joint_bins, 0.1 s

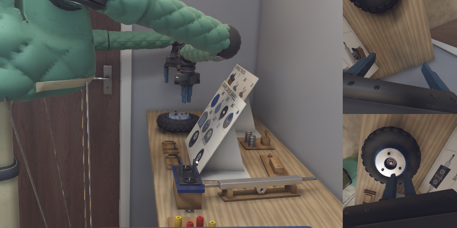R joints 72 -3 -94 66 74 -80 158, 790 275 142, 0 0 -100, 100 5 0, 17. L joints 52 47 -50 76 63 -92 44, 886 488 181, 0 0 -100, -41 91 0, 110. Torso joints 921. Base. Camera -413 -1347 591, 55 80 -25, 83 -56 3

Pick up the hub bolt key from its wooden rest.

130 128 125 128 131 130 128 38 128 128 128 128 128 128 128 255 128 128 128 128
